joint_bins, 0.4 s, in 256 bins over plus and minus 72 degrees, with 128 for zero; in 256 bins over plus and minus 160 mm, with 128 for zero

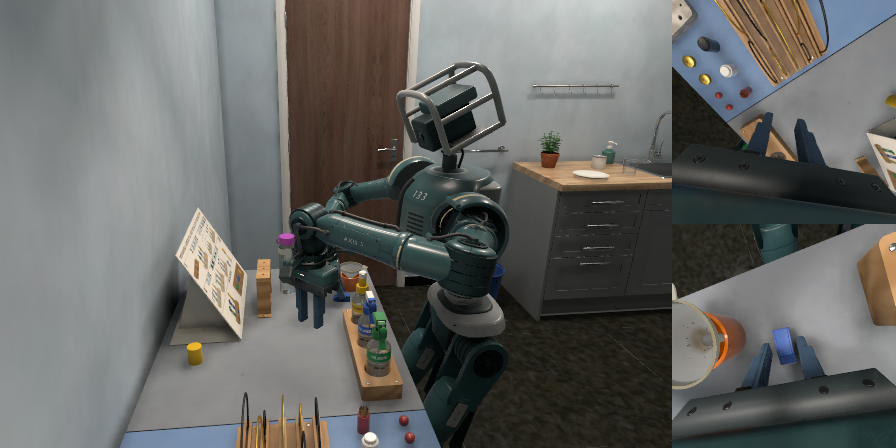R joints 62 53 -87 120 -95 87 -107, 287 -186 31, -34 4 -94, 11 99 0, 35. L joints 115 68 -105 107 101 -95 82, 420 340 247, 0 0 -100, 70 -72 0, 32. Torso joints 446. Base. Camera 475 1206 753, -11 -94 -33, -99 12 1

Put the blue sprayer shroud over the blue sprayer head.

126 128 127 128 126 126 128 82 128 128 128 128 128 128 128 73 128 128 128 128
